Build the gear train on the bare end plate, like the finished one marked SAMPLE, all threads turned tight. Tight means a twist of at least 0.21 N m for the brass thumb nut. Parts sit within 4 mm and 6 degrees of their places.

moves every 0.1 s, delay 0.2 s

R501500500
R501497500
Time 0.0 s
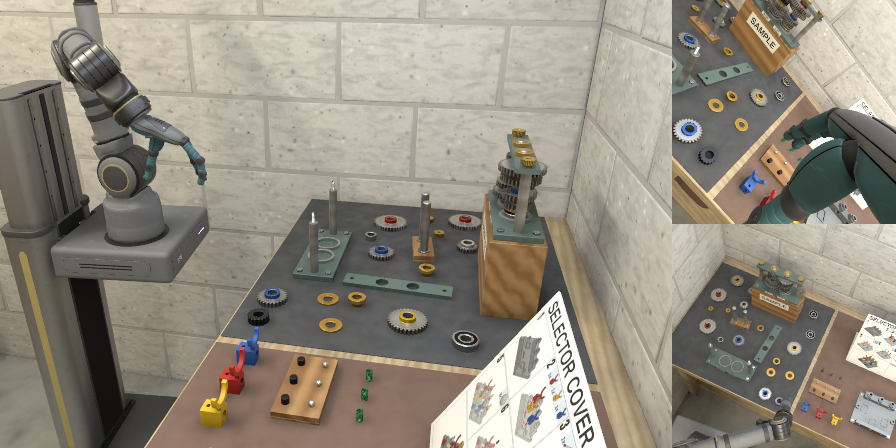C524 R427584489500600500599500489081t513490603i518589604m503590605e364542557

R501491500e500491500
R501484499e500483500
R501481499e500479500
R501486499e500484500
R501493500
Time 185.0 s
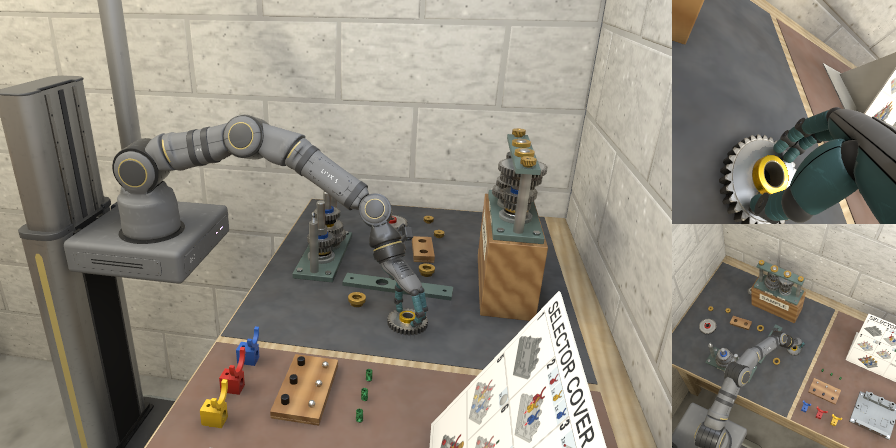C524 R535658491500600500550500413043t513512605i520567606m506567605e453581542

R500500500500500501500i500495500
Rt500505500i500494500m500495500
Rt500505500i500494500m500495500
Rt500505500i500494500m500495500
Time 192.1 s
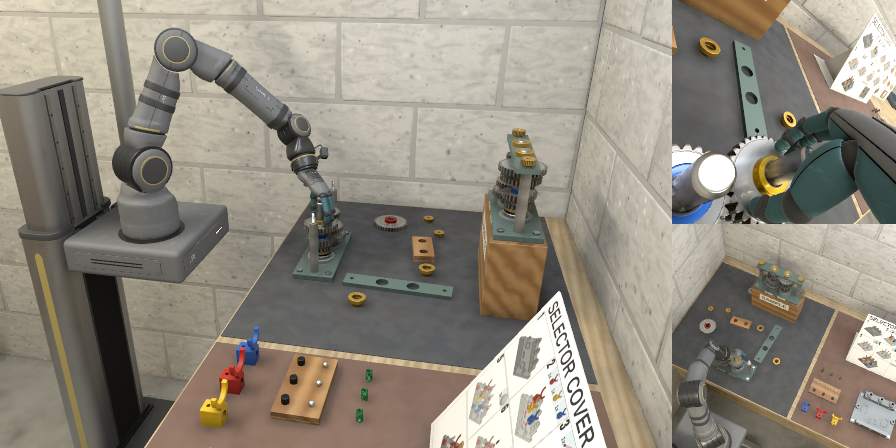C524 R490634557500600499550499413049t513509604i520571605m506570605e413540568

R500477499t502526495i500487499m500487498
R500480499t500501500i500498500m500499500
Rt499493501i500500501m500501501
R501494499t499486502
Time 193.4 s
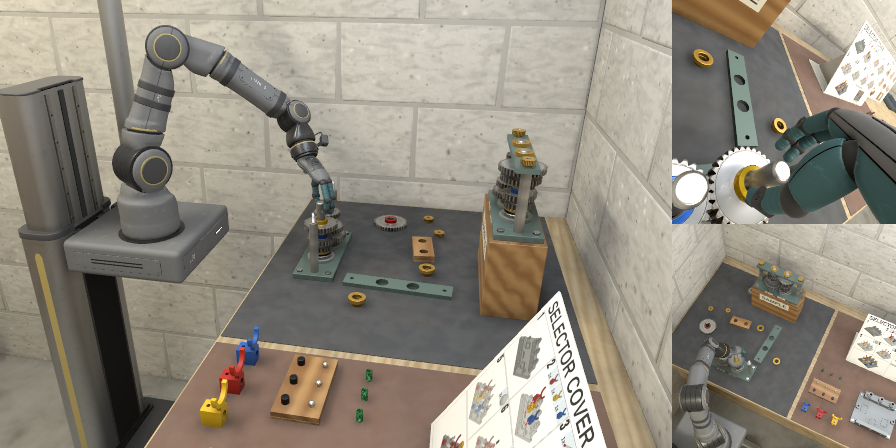C524 R490626557499600499550499413043t534523604i521581604m505575607e409538565

Rt488539473m499522486
Rt485521486i500506494
Rt492505498i501501500m500499501
Rt495495507i502494505m500459517
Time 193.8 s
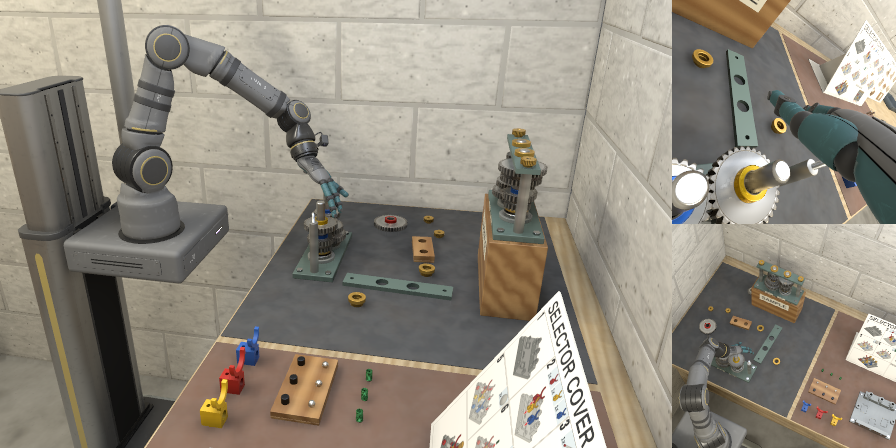C524 R490626557499600499550499413025t553582565i522616586m504623591e409538565

Rt492488513i502482514m500419500
Rt484483514i501479514m501417466
Rt483486509i501485509m501446451
Rt486490505i500492504
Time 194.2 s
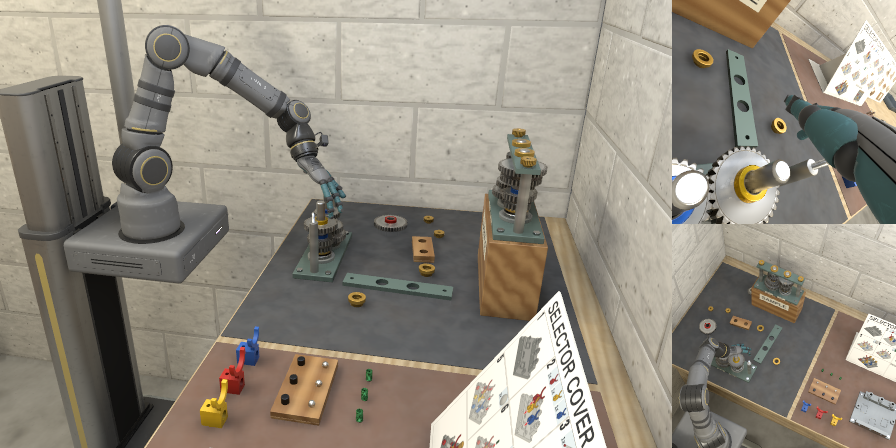C524 R490626557499600499550499413000t541576575i524603596m503550595e409538565

Rt493496501i500494503
Rt498498500m500500494
Rt500498500m500501495
hold
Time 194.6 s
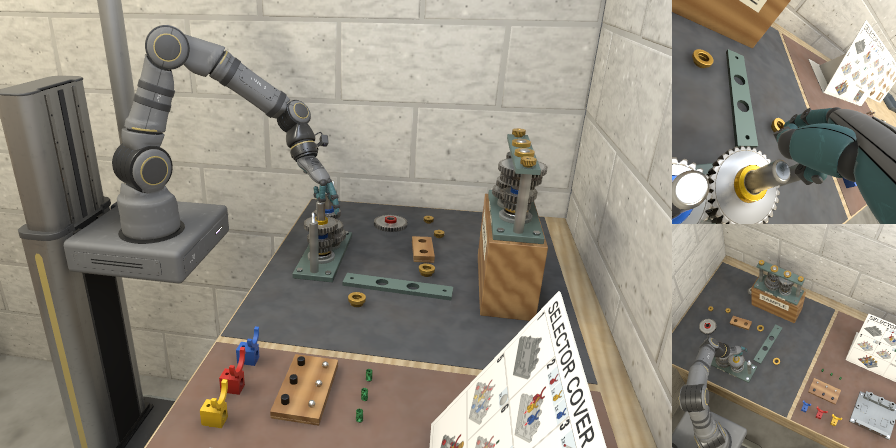C524 R490626557500600499550499413000t527567579i524594601m504533558e409538565

R501500499t500499500
R508499496499499500500
R517499493499497499500
R532505487499494499500
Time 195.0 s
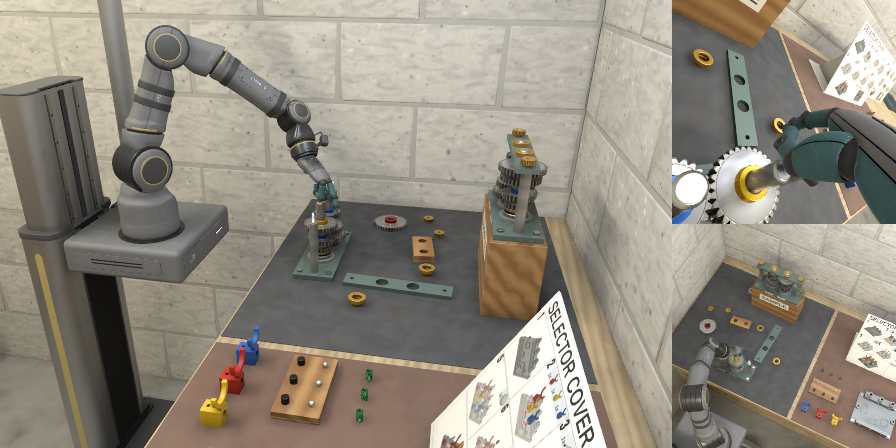C524 R491626557499600499550499414000t528566579i524592602m504534553e409538565

R544512482499491499500
R553518478498489498500
R556522477498488498500
R550521479498489498500
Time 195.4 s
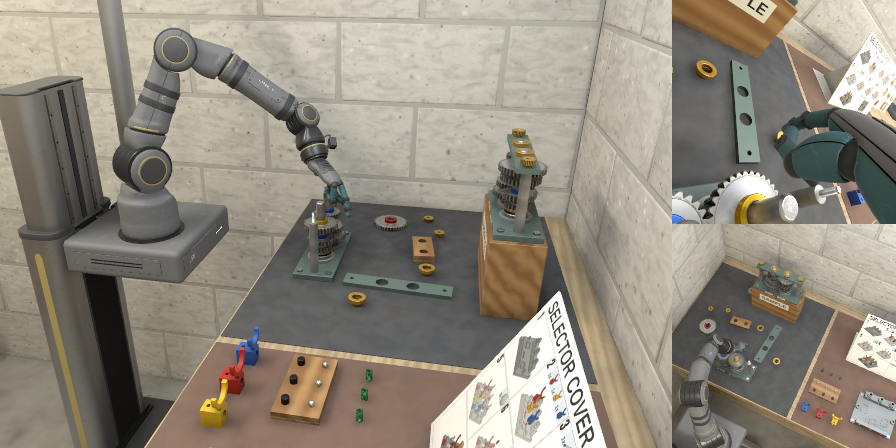C524 R501628553500600498556498417000t528566579i524592602m504534553e418542568

R541518483499491498500
R526511489499494498500
hold
hold
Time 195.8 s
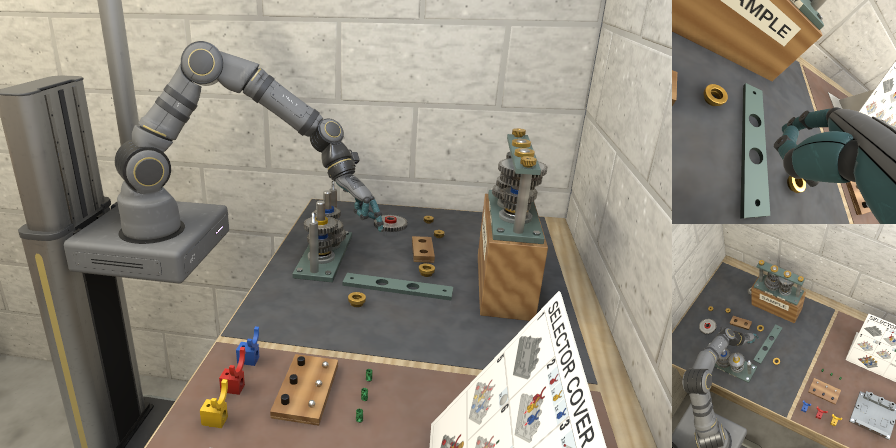C524 R516635546502600496565495424000t528566579i524592602m504534553e429550569

hold
hold
hold
B504506500
B511515500
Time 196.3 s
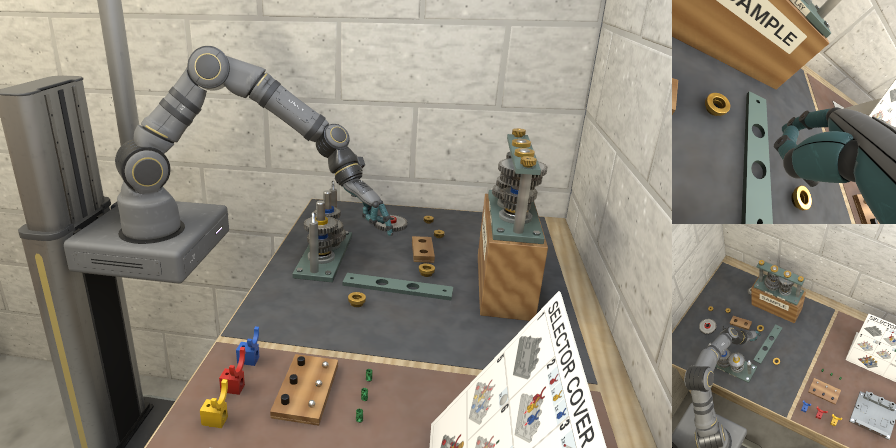C524 R518635545503600495566494425000t528566579i524592602m504534553e430550569

B520526500
B527535500
B532543500
B535548500
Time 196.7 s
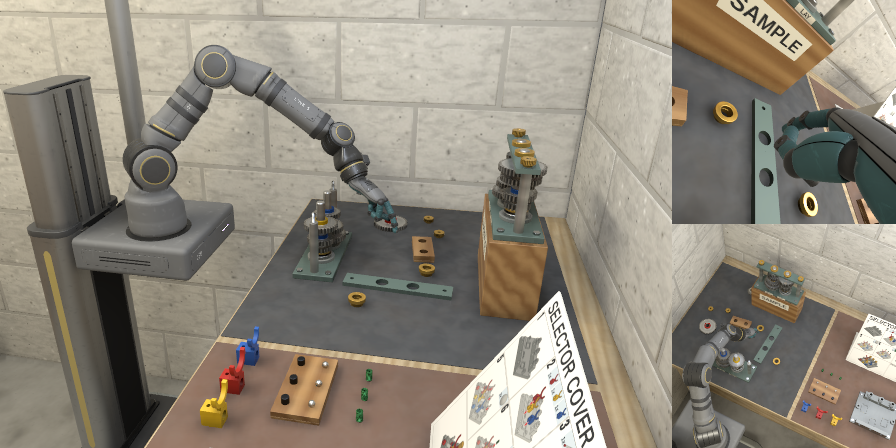C524 R525635551504600495566494425000t528566579i524592602m504534553e439550577

B537551500
B538551500
B537548500
B533544500
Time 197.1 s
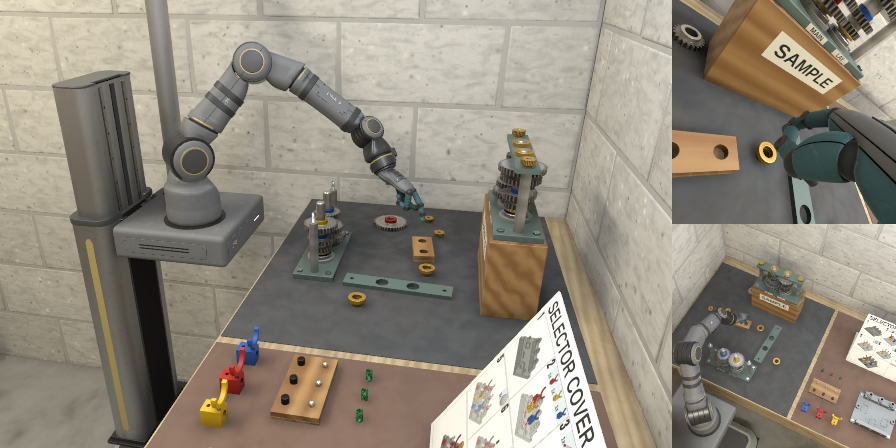C524 R545635569503600495566494425000t528566579i524592602m504534553e459550595

B528537500
B521528500
B513518500
B505508500
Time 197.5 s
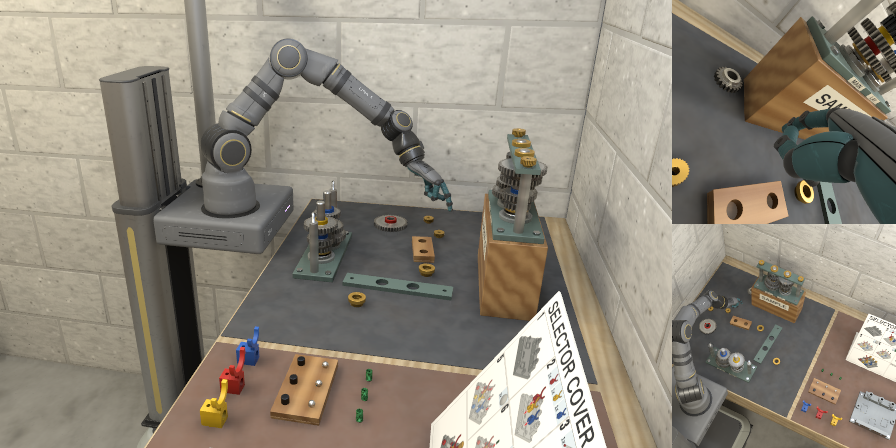C524 R562636584503600495566494425000t528566579i524592602m504534553e474550608

hold
hold
hold
hold
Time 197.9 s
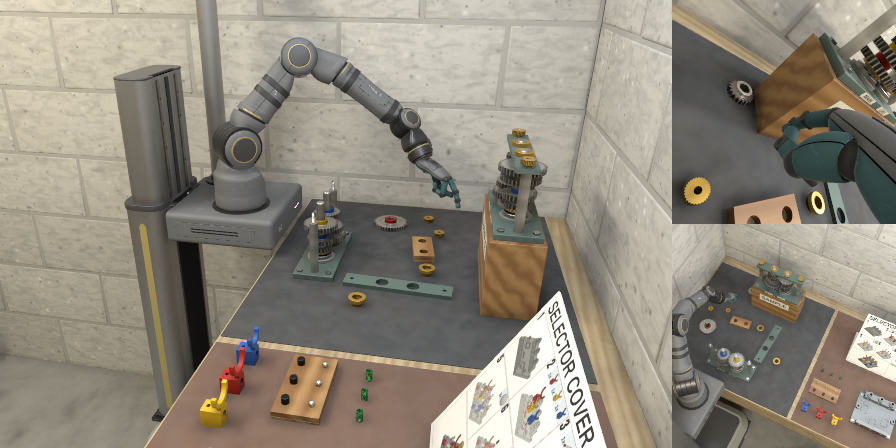C524 R564635586503600495566494425000t528566579i524592602m504534553e476550610

hold
hold
R500489499
R500479499
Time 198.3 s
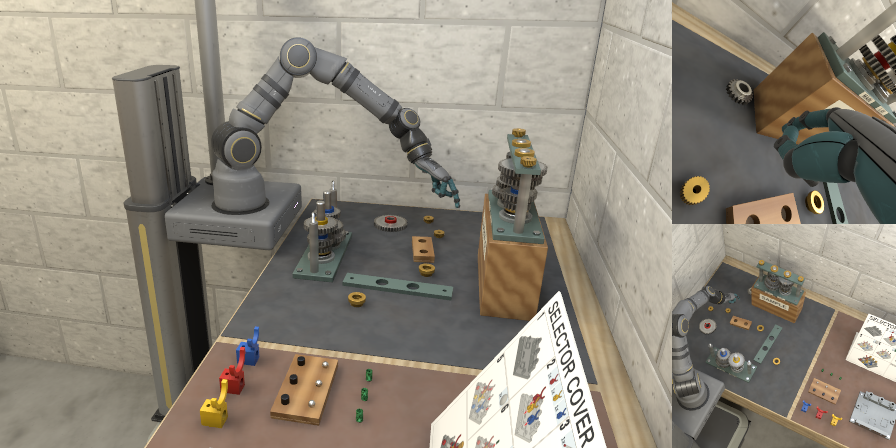C524 R564635586503600495566494425000t528566579i524592602m504534553e476550610

R500472499
R502473498
R508484496500498500500
R517497493500497499500
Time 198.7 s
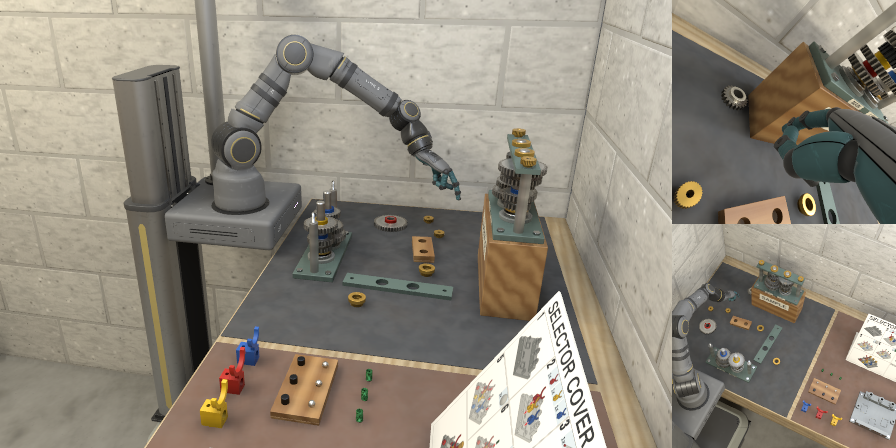C524 R565627586503600495566494425000t528566579i524592602m504534553e473548608

R528514489499494499500
R538525485499493499500
R544534482499491498500
R546538481499490498500
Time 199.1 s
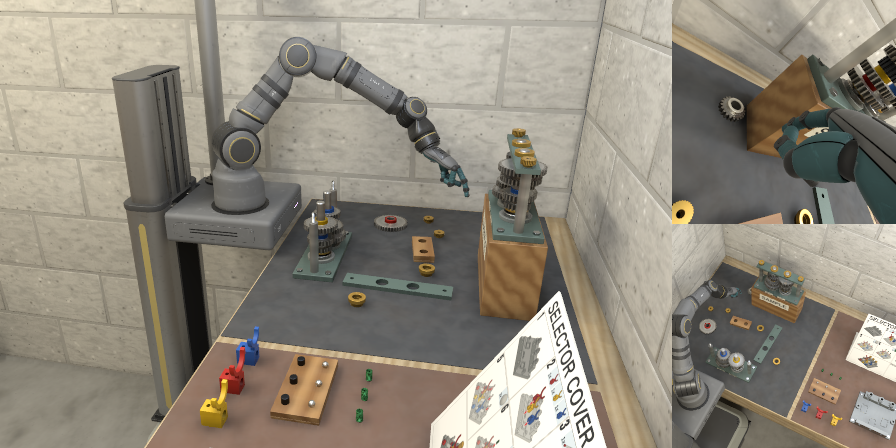C524 R572630583504600495570493429000t528566579i524592602m504534553e479552607

R545539481499490497500
R543538482499490497500
R536533485500492498500
R528526488500494498500
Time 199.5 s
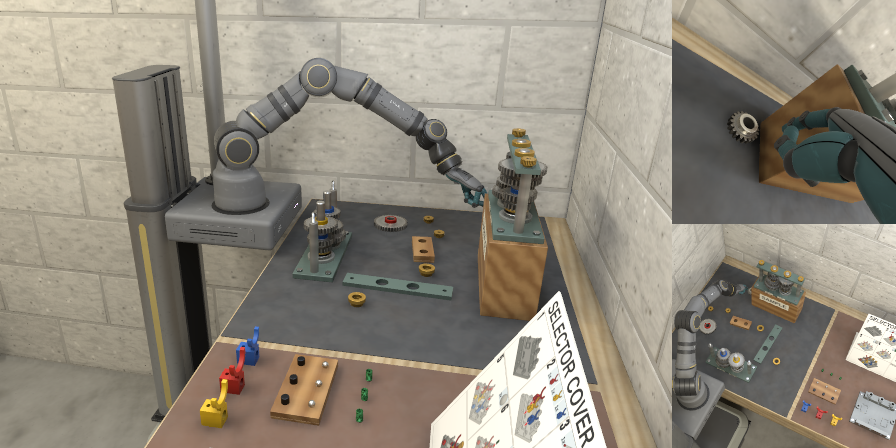C524 R589644577507600494578491438000t528566579i524592602m504534553e491565602

R517516492
hold
R503502499500499499500
hold
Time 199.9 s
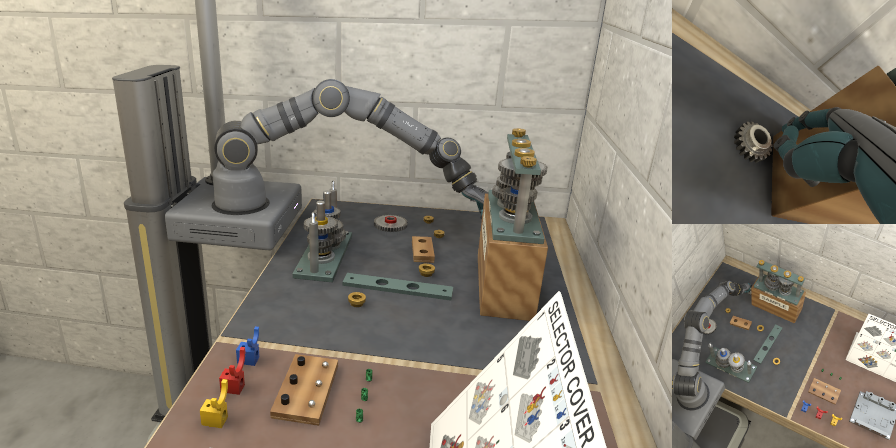C524 R594649574508599494580490441000t528566579i524592602m504534553e496573598

hold
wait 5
R502509500
R505519500
R506529500
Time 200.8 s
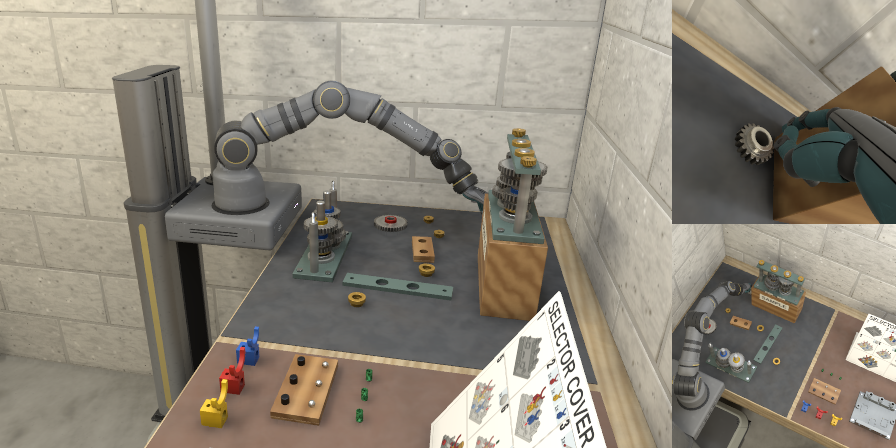C524 R595650574509599494581489442000t528566579i524592602m504534553e497574598

R505531500
R500525502
R494516506
R488508510
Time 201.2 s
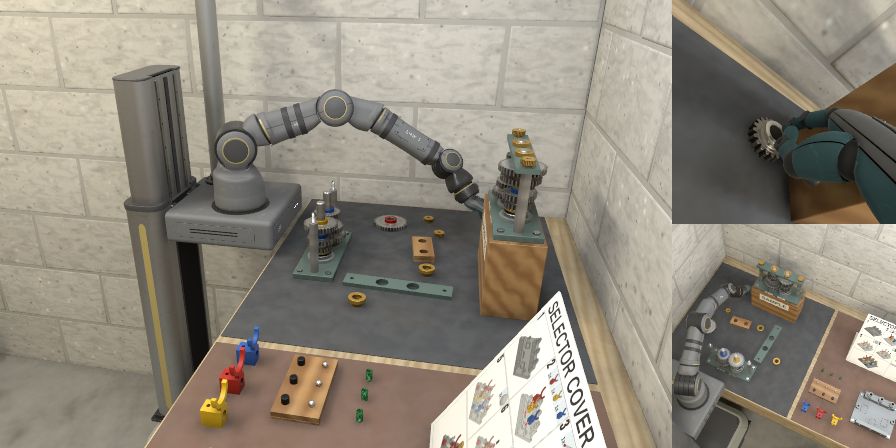C524 R596659574508599494581490442000t528566579i524592602m504534553e499581599

R484503513
R482501516
R481500517
R481500517
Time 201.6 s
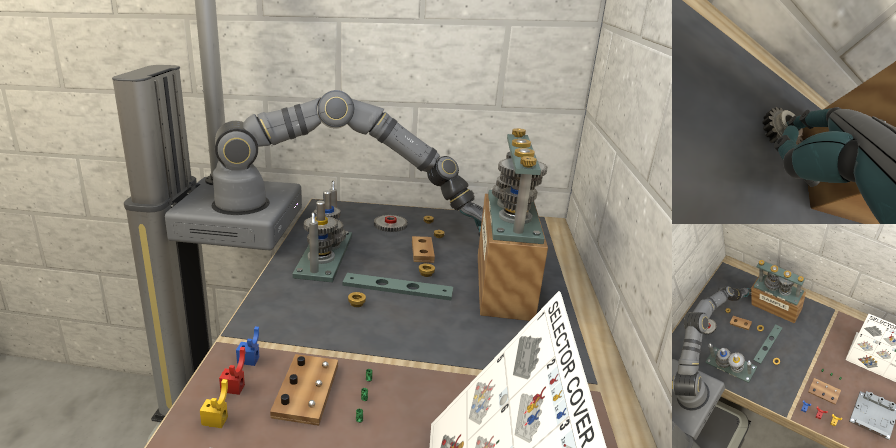C524 R592661578509599494581489442000t528566579i524596601m504534553e498578604

R481500516i500495502
R484499513500500501500i500494502
R488496510
R493489505i500493502
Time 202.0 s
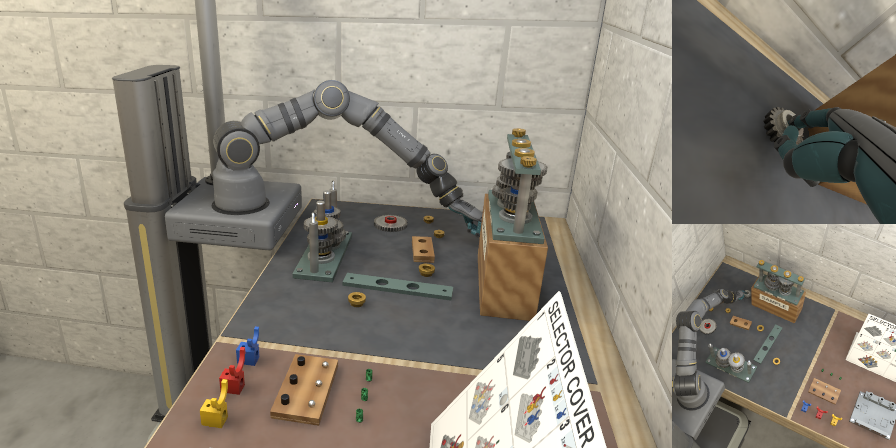C524 R587661583509599494581489442000t528566579i524596601m504534553e495574610

R498480501
R501474498
R502473498i500499501
R501480498i500503500
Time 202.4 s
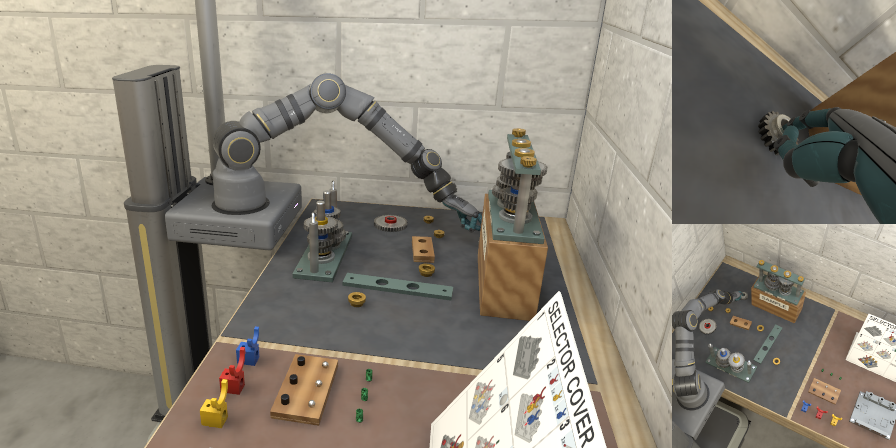C524 R585658585508599494581490442000t528566579i524589603m504534553e492570610

Ri500503499
hold
Ri500501499
hold
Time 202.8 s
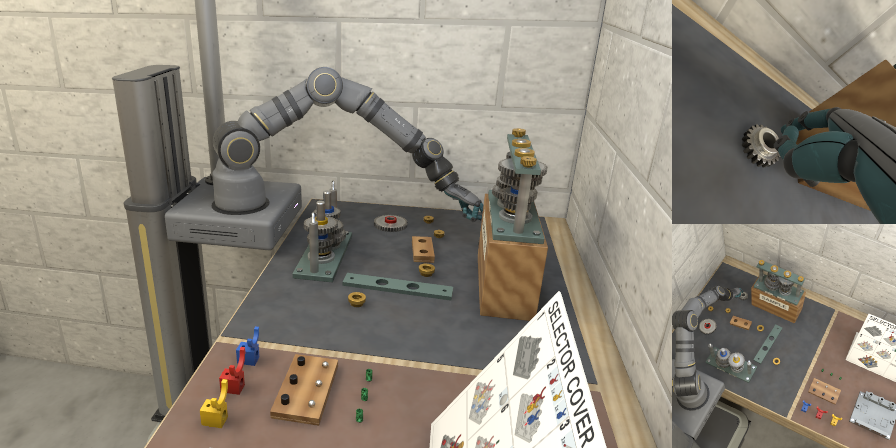C524 R585652585508599494581490442000t528566579i524591602m504534553e491567609

hold
Rt500499502m500500501
Rt499487513i499500501m500498511
Rt494460526i497498502m500508534
Rt490437524i496496503m500534548
Rt489441515i497497502m501555541
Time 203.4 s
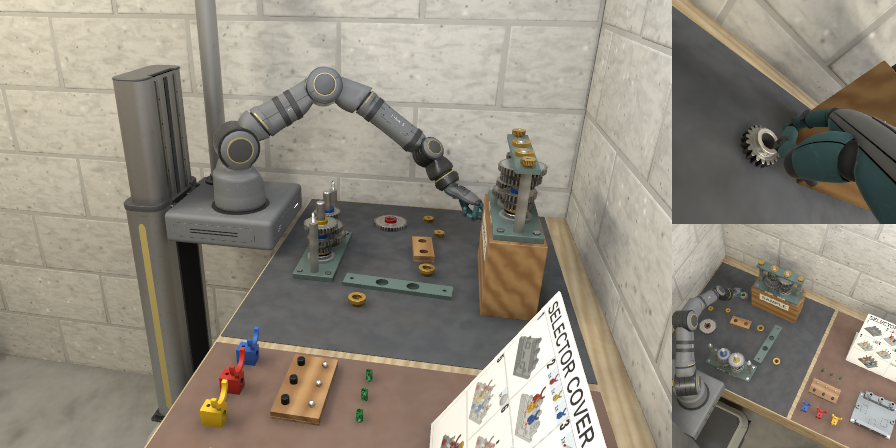C524 R585652585508599494581490442000t528560586i524592602m504532559e491567609

Rt489455501i498498501m501550521
Rt493476496
Rt496488497m501512499
hold
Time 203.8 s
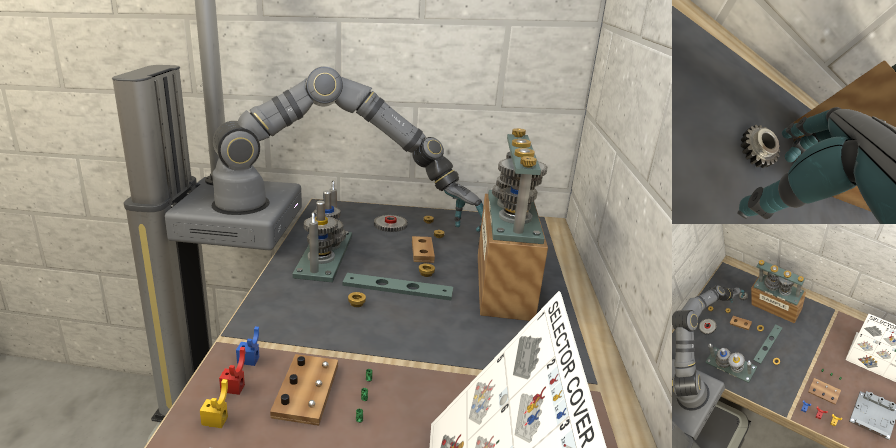C524 R585652585508599494581490442076t516498606i520589604m505583606e491567609

R502496498
R505491495501500502500
R511488490502500504500t500505501i500495501m500495500
R518488484504500505500t500511501i500489501m500489500
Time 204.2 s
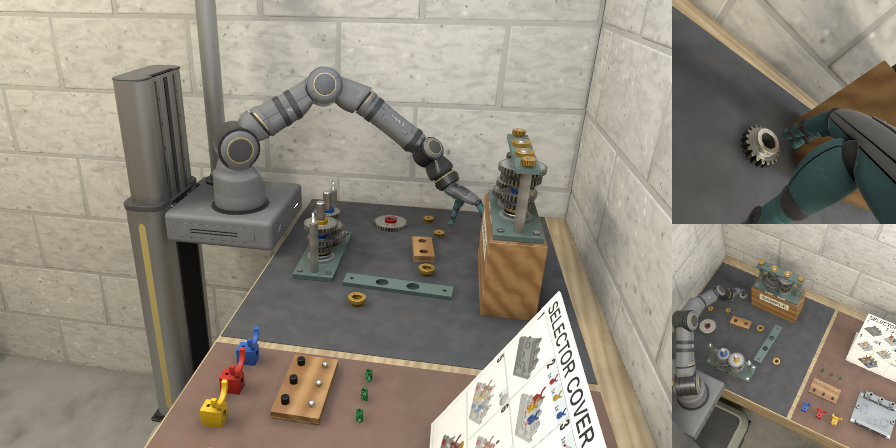C524 R585651585508599494581490442081t513490603i520589604m506589605e491567608

R521490481504500505500t499508501i500488501m500488500
R521493481504500505500t499506500i500496500m500495500
R516495485503500504500t499505500i500496500m500495500
Rt500505501i500499500m500498500
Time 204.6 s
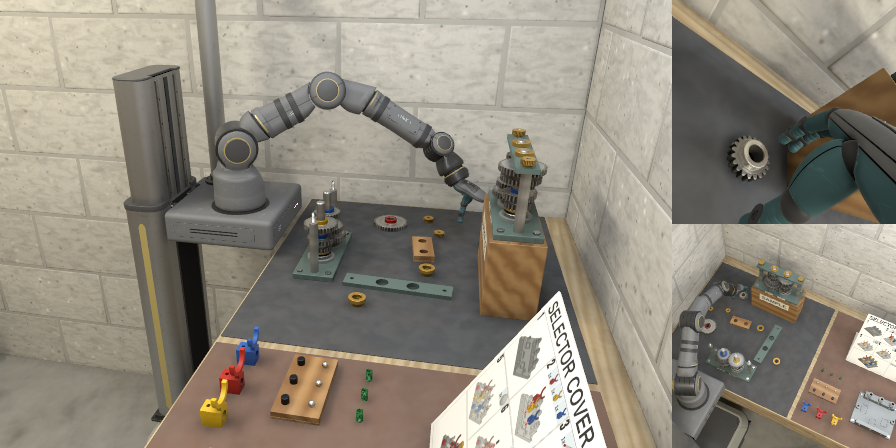C524 R591648580503600498581496441068t513498605i520578606m506579605e495571599

Rt501517500i500492500m500491499
Rt500502500i500500499m500499500
Rt501513499i500494500m500493499
Rt500493499i500503500m500503500
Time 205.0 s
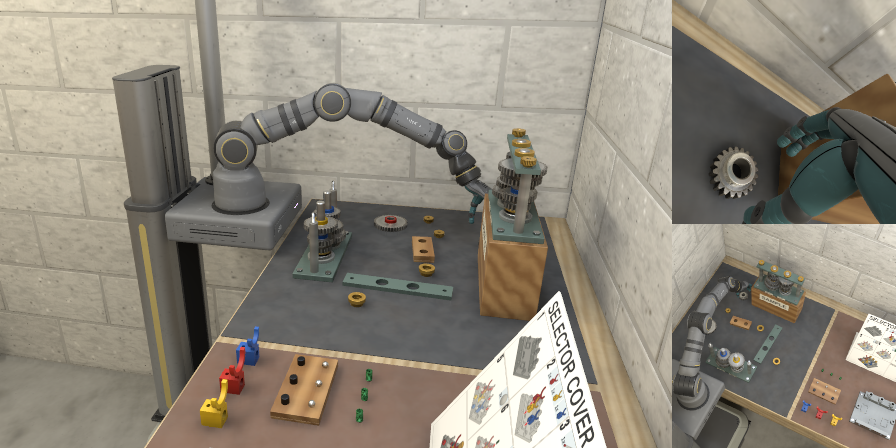C524 R594647577500600499581500441053t513508605i520574606m506574605e497574596

R501501500i500502500
R504510501
R507521503
R509530504
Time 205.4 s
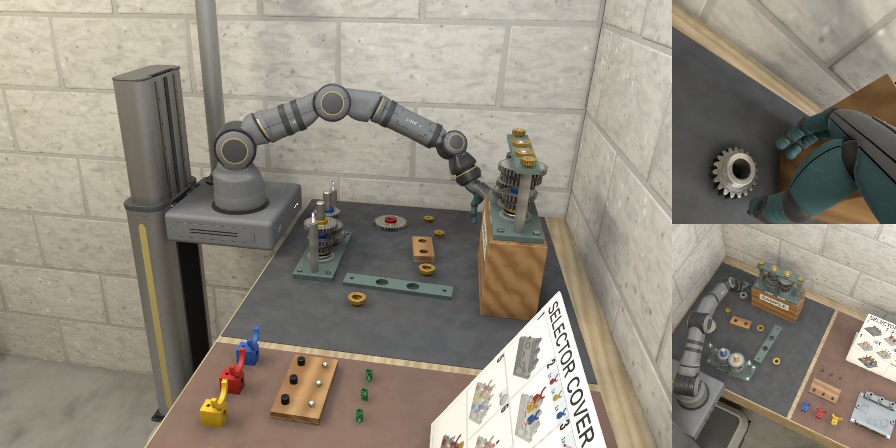C524 R594647578500600500581500441057t513506604i520575605m506575605e497575596

R509531504
R507528503
R504522502501500499500
R502513500
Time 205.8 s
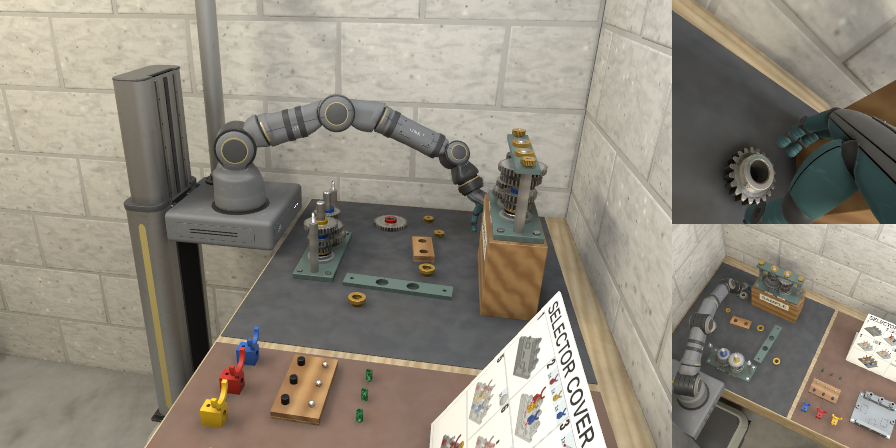C524 R597657579499600499581500441060t513503604i520576605m506576605e500584596

R501506500
hold
Rt500505500i500497500m500497500
Rt500507500i500495500m500495500
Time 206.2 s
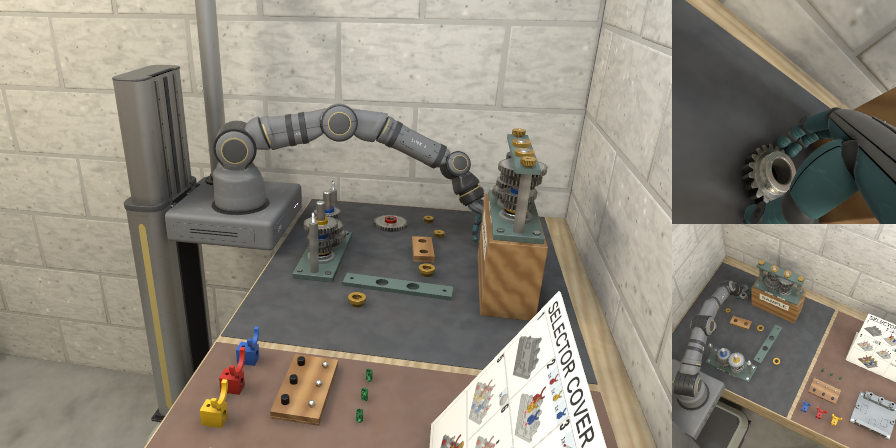C524 R598661579500600500581500441060t513503604i520576605m506576605e501587596

Ri500495500
Rt500506500i500495500m500495500
Rt500505500i500495500m500495500
Rt500500501i500495500m500495500
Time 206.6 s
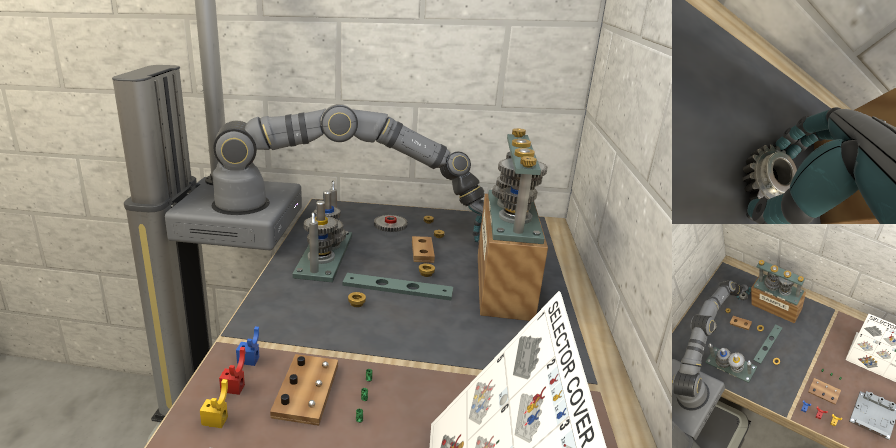C524 R598661579500600500581500441049t513510604i520571605m506571605e501587596

Rt500499500i500495500m500495500
Rt500504500i500498500m500498500
Rt501518498i499494500m500494499
Rt502529493i499489498m499489497
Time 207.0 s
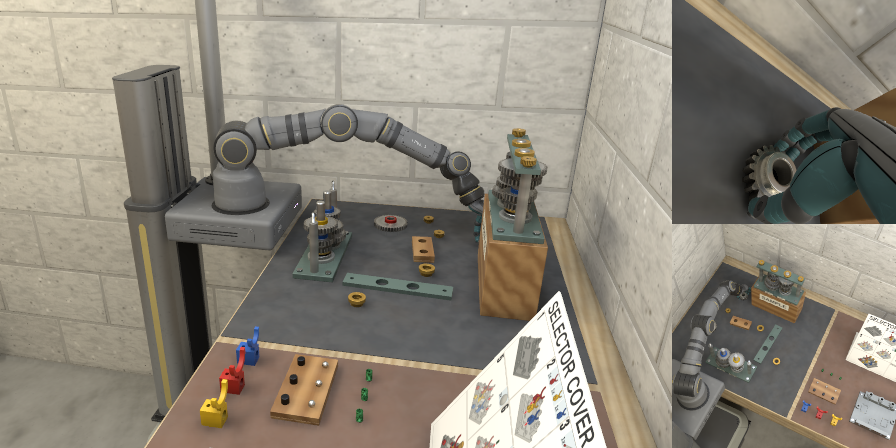C524 R598661580500600500581500441043t513511605i520567605m506567605e501587596

Rt502532492i499486498m499487497
Rt502531491i499484497m500485496
Rm500484496
hold
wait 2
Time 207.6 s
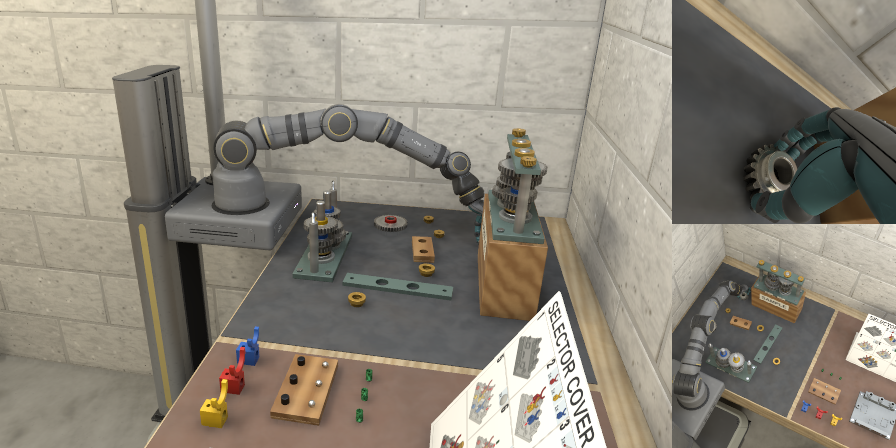C524 R598661579500600500581500441041t513513604i521566605m505567605e501587596

R498490500
R495479503
R486467510500502500500
R475461518500503500500
R465460526500504500500
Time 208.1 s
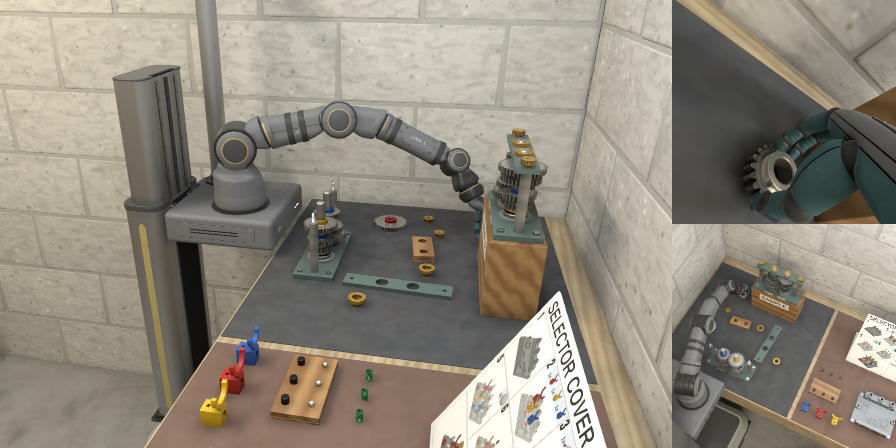C524 R596656581500600500581500441041t513513604i521567605m505567605e500582597

R459461531500504500500
R455464533500504501500
R454467534500504501500e463456519
R453470534500504501500
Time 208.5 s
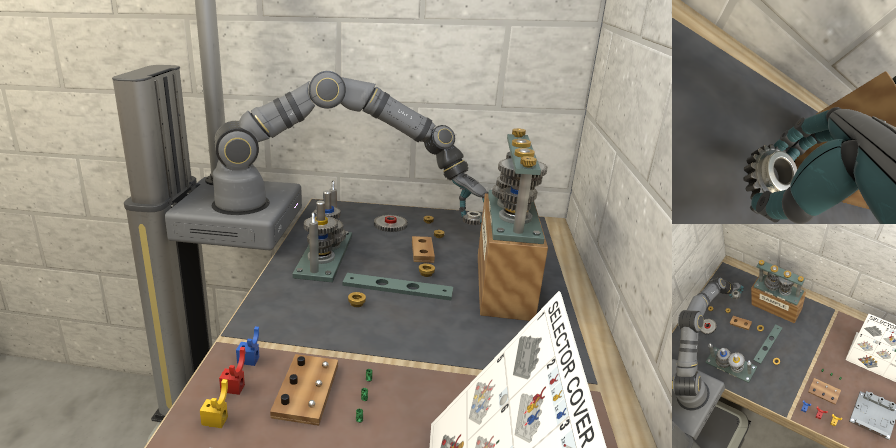C524 R584643590501600500578499438041t513513604i521567605m505567605e490564605

R453471535500504501500
R452472536500504501500
R452472536500504501500
R453473535500504500500
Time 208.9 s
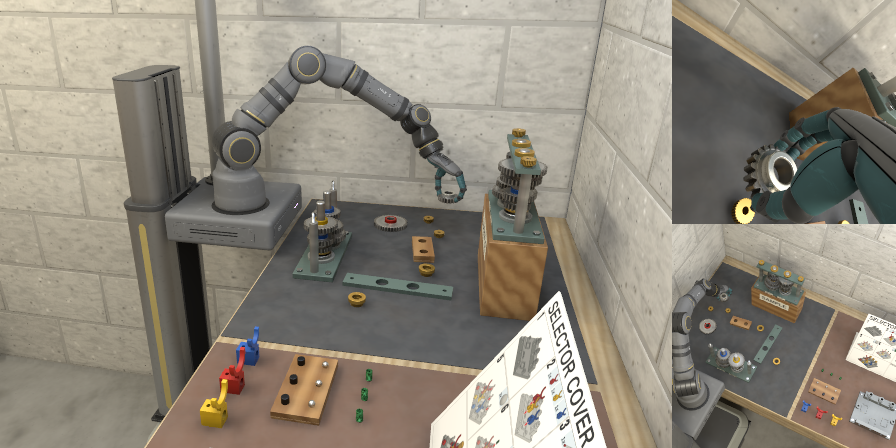C524 R567633604500600500575500434041t513513604i521567605m505567605e477552611

R455475533500504500500
R461478529
R470483523500503501500
R481489514
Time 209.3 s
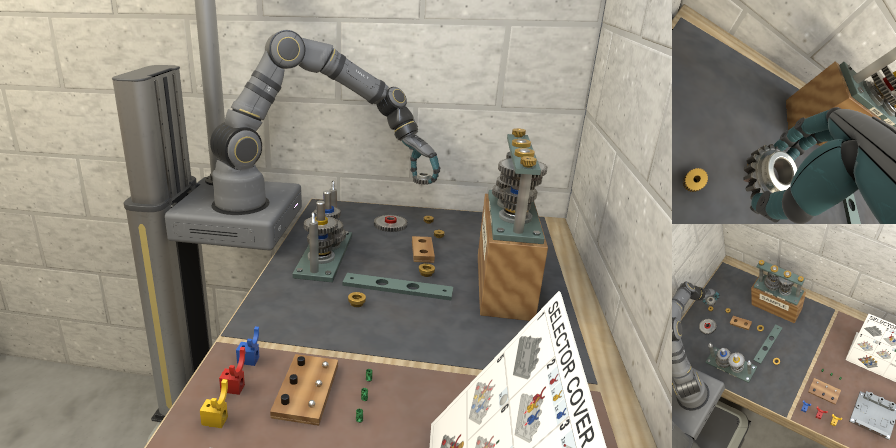C524 R554626613501600500572500431041t513513604i521566605m505567605e465544612

R491494506
hold
hold
hold
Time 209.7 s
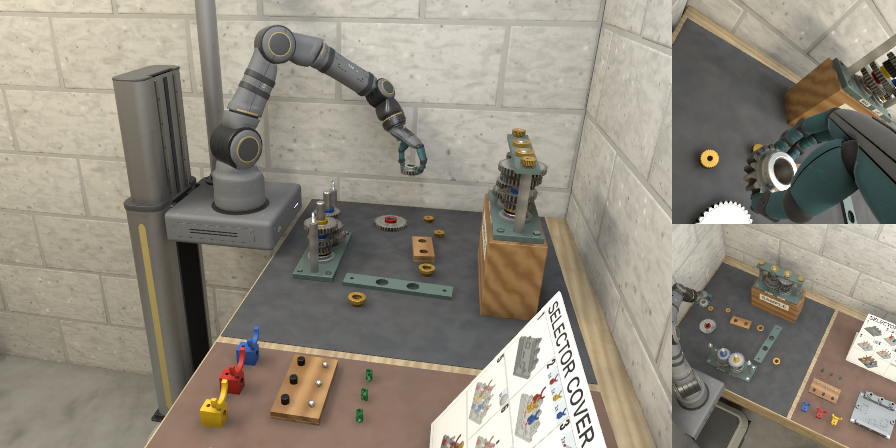C524 R550623617500600500571500430041t513513604i521567605m505567605e461542611

B500499500
B498494500
B494484500
B490472500
Rt504530491 B486461501
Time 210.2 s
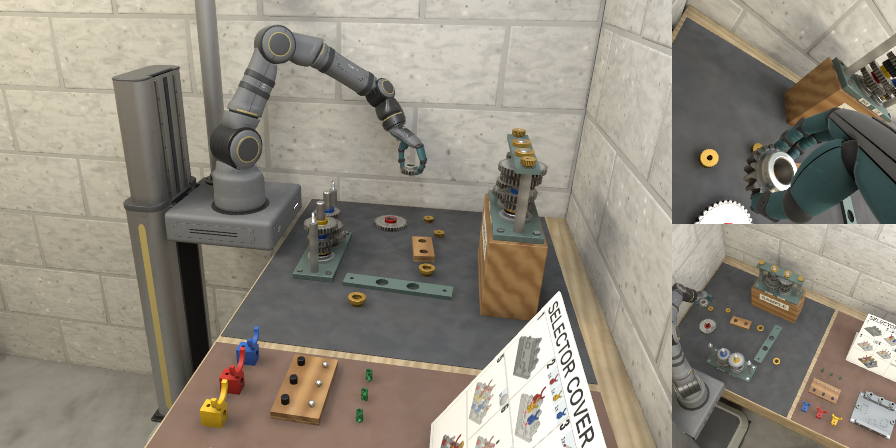C524 R549623616500600500571500430041t513513604i521567605m505567605e460542609

B483452501
B480445501
Ri497483496 B478440501
B478438501
